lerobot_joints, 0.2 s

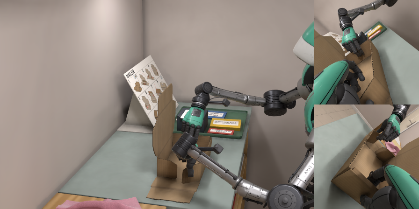R joints 56 36 -38 92 82 -78 -61, 556 -109 44, 18 7 -98, -3 100 6, 5, tips 16 41 121, 23 61 124, 6 61 124, -10 44 56, -22 42 51. L joints 38 34 -17 98 89 -81 -55, 510 129 51, 4 -32 -95, -14 94 -32, 26, tips 17 -18 107, 16 -75 108, 6 -43 74, -10 -40 66, -22 -39 60. Torso joints 178. Base. Camera 232 1517 736, 26 -91 -31, -96 -27 -1
{"right_j1.pos": 56.2, "right_j2.pos": 36.0, "right_j3.pos": -37.9, "right_j4.pos": 91.7, "right_j5.pos": 82.5, "right_j6.pos": -77.7, "right_j7.pos": -60.6, "right_grip.pos": 5, "right_thumb_x.pos": 16.2, "right_thumb_y.pos": 40.9, "right_thumb_z.pos": 121.4, "right_index_x.pos": 23.4, "right_index_y.pos": 60.5, "right_index_z.pos": 124.0, "right_middle_x.pos": 6.0, "right_middle_y.pos": 60.7, "right_middle_z.pos": 124.0, "right_ring_x.pos": -10.1, "right_ring_y.pos": 43.6, "right_ring_z.pos": 56.0, "right_little_x.pos": -21.6, "right_little_y.pos": 41.9, "right_little_z.pos": 51.1, "left_j1.pos": 38.1, "left_j2.pos": 34.5, "left_j3.pos": -17.0, "left_j4.pos": 98.3, "left_j5.pos": 88.8, "left_j6.pos": -81.3, "left_j7.pos": -55.3, "left_grip.pos": 27, "left_thumb_x.pos": 16.5, "left_thumb_y.pos": -18.2, "left_thumb_z.pos": 106.6, "left_index_x.pos": 16.2, "left_index_y.pos": -75.5, "left_index_z.pos": 107.9, "left_middle_x.pos": 6.4, "left_middle_y.pos": -43.4, "left_middle_z.pos": 74.1, "left_ring_x.pos": -10.1, "left_ring_y.pos": -40.4, "left_ring_z.pos": 65.9, "left_little_x.pos": -21.7, "left_little_y.pos": -39.3, "left_little_z.pos": 59.5, "t1.pos": 177.5, "forward.pos": 0.0, "left.pos": 0.0, "turn_left.pos": 0.0}

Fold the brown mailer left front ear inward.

{"right_j1.pos": 56.0, "right_j2.pos": 35.7, "right_j3.pos": -38.2, "right_j4.pos": 90.8, "right_j5.pos": 82.5, "right_j6.pos": -77.7, "right_j7.pos": -61.0, "right_grip.pos": 0, "right_thumb_x.pos": 20.7, "right_thumb_y.pos": 71.1, "right_thumb_z.pos": 103.8, "right_index_x.pos": 20.6, "right_index_y.pos": 46.0, "right_index_z.pos": 117.8, "right_middle_x.pos": 5.5, "right_middle_y.pos": 49.7, "right_middle_z.pos": 119.0, "right_ring_x.pos": -10.3, "right_ring_y.pos": 43.2, "right_ring_z.pos": 56.5, "right_little_x.pos": -21.0, "right_little_y.pos": 41.5, "right_little_z.pos": 51.8, "left_j1.pos": 44.2, "left_j2.pos": 32.7, "left_j3.pos": -22.2, "left_j4.pos": 94.8, "left_j5.pos": 84.9, "left_j6.pos": -83.9, "left_j7.pos": -54.1, "left_grip.pos": 27, "left_thumb_x.pos": 16.1, "left_thumb_y.pos": -18.5, "left_thumb_z.pos": 106.6, "left_index_x.pos": 16.1, "left_index_y.pos": -75.5, "left_index_z.pos": 107.8, "left_middle_x.pos": 6.4, "left_middle_y.pos": -43.4, "left_middle_z.pos": 74.2, "left_ring_x.pos": -10.1, "left_ring_y.pos": -40.4, "left_ring_z.pos": 66.0, "left_little_x.pos": -21.6, "left_little_y.pos": -38.6, "left_little_z.pos": 59.4, "t1.pos": 177.2, "forward.pos": 0.1, "left.pos": -0.1, "turn_left.pos": 0.0}
